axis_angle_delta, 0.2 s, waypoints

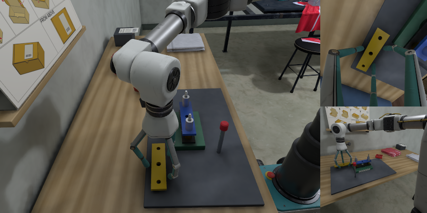R 610 117 34, 0 0 -100, -100 8 0, 70, tips 0 -42 199, 36 20 199, -36 20 199. Camera 625 473 542, -4 -77 -64, -100 8 -4

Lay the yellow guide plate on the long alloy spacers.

position: 0.0 0.0 -0.1; rotation: 0.13 0.06 -0.99 0.6; thumb: 0.0 0.1 0.0; index: -0.1 0.0 0.0; middle: 0.1 0.0 0.0
